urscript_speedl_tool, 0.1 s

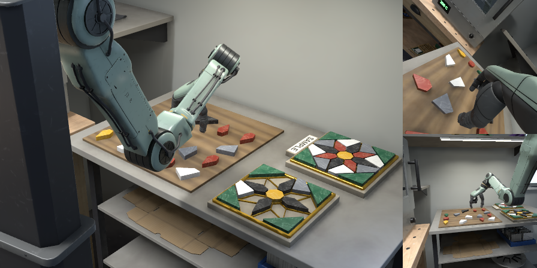R -27 726 1432, 8 99 10, -80 1 60, 44, tips 20 13 149, 19 99 150, 8 52 89, -13 48 80. Base. Camera 821, 0 47 88, 100 -1 0

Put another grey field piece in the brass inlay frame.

speedl(in_tool([-0.096, 0.207, 0.029, -0.02, 0.17, -0.21]), a=5)
rq_move(159)
set_thumb([0.000, 0.000, 0.000])
set_index([0.000, 0.000, 0.000])
set_middle([0.000, 0.000, 0.000])
set_ring([0.000, 0.000, 0.000])
set_base([0.000, 0.000, 0.00])
